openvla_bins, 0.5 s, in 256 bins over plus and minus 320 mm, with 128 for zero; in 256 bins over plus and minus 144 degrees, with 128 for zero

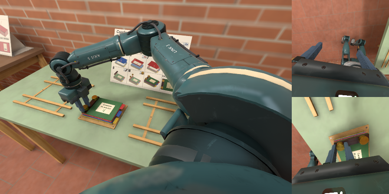R -270 41 556, 0 73 68, 37 -64 68, 24. L -390 207 -11, 0 73 68, 59 -55 59, 110. Base. Head -54 43. Camera 465, 0 -73 -68

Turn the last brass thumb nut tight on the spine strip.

128 128 128 128 169 166 33 128 128 128 128 128 128 255 128 128 128 128 128
